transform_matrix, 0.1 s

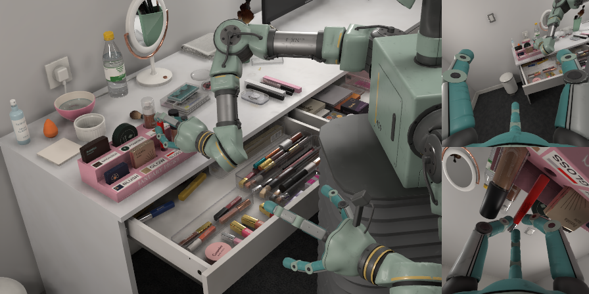R 598 -336 121, 69 -72 0, 72 69 -1, 19, tips 0 -13 148, 17 11 148, -16 10 145. L 343 266 259, 61 -79 -7, -76 -61 22, 142, tips 0 82 147, 71 -41 147, -71 -41 147. Base. Camera 482 1070 953, -2 -83 -55, -100 7 -6
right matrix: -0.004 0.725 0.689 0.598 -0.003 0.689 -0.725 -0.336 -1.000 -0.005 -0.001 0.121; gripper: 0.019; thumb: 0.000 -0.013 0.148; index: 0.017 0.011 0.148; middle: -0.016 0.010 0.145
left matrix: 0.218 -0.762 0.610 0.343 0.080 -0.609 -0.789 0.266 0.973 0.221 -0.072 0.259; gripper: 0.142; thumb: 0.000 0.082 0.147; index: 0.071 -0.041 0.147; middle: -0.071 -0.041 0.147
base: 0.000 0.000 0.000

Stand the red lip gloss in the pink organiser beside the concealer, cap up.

right matrix: -0.004 0.726 0.688 0.597 0.006 0.688 -0.725 -0.337 -1.000 0.001 -0.007 0.119; gripper: 0.004; thumb: 0.000 -0.003 0.144; index: 0.012 0.000 0.144; middle: -0.017 0.006 0.145
left matrix: 0.219 -0.762 0.610 0.343 0.079 -0.609 -0.789 0.266 0.973 0.221 -0.073 0.259
